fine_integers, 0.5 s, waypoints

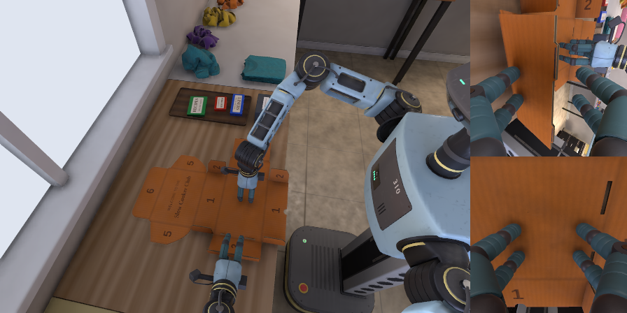R 476 -57 17, 0 0 -100, 1 -100 0, 60, tips 19 -38 131, 19 38 131, -19 38 131, -19 -38 131. L 482 183 106, 1 -82 -57, 1 -57 82, 61, tips 19 38 131, 19 -39 131, -19 -39 131, -19 38 131. Base. Camera 436 374 846, 11 -56 -82, -98 -18 -1
47591,-5684,1725,-31396,-195,43,5976,1858,-3785,13112,1857,3811,13097,-1857,3816,13102,-1857,-3789,13123,48202,18264,10574,21778,110,45,6082,1856,3777,13094,1857,-3924,13099,-1857,-3926,13096,-1857,3774,13100,0,0,0

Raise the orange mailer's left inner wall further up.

47612,-5703,1489,-31409,-193,-127,5993,1858,-3810,13121,1857,3688,13154,-1857,3758,13142,-1857,-3829,13137,48336,7535,14961,21792,108,44,5963,1856,3793,13095,1857,-3766,13091,-1857,-3740,13087,-1857,3758,13115,38,6,1
